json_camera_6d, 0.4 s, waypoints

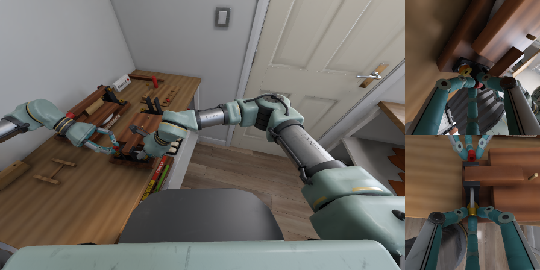R -220 75 543, -60 43 68, 55 -40 74, 9, tips 0 -17 146, 15 9 146, -2 2 139. L -371 57 559, 68 54 49, 41 -84 36, 9, tips 0 17 146, 3 -2 139, -15 -8 146. Base. Camera 551, 0 -64 -77
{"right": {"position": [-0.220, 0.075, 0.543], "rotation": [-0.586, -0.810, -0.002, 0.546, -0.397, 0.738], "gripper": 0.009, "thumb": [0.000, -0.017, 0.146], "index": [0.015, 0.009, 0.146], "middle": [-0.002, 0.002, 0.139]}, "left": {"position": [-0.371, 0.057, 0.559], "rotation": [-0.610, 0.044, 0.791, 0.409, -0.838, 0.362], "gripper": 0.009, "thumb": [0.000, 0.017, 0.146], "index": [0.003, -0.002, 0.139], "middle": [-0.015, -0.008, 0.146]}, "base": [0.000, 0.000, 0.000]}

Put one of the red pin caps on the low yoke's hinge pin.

{"right": {"position": [-0.232, 0.073, 0.544], "rotation": [-0.585, -0.811, -0.003, 0.546, -0.397, 0.738], "gripper": 0.000, "thumb": [0.000, -0.006, 0.140], "index": [0.004, -0.006, 0.137], "middle": [-0.002, 0.002, 0.139]}, "left": {"position": [-0.371, 0.057, 0.559], "rotation": [-0.610, 0.044, 0.792, 0.409, -0.838, 0.361], "gripper": 0.000, "thumb": [0.000, 0.006, 0.140], "index": [0.002, -0.001, 0.139], "middle": [-0.003, 0.006, 0.137]}, "base": [0.000, 0.000, 0.000]}
